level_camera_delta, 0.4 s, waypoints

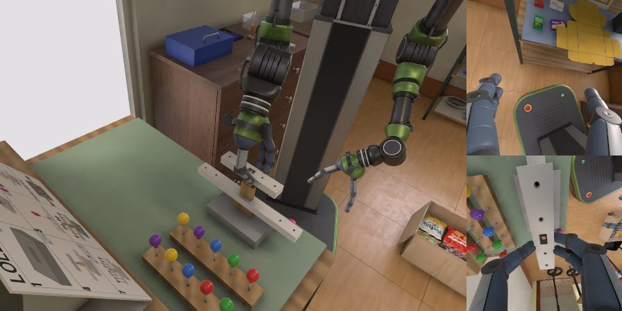R 102 485 513, 21 97 -13, 65 -4 76, 24, tips 0 -21 145, 12 21 146, -12 21 145. L 403 750 721, -44 83 -32, -76 -16 63, 126, tips 0 75 145, 12 -74 147, -12 -74 147. Base. Camera 1455, 7 65 76, 99 -10 0

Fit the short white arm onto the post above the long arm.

R500512500500500500486t500517494i500485494m500485495 L500500500499500500500 B500500500
